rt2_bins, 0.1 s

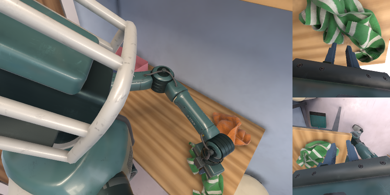R 373 -321 866, -7 19 -98, -77 -63 -7, 27. L 395 -116 829, 1 6 -100, -9 -99 -6, 26. Base. Camera 91 -225 1475, 32 61 -72, 90 -44 2

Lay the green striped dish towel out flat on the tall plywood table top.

0 128 128 128 128 128 128 192 128 127 124 126 128 131 201 128 128 128
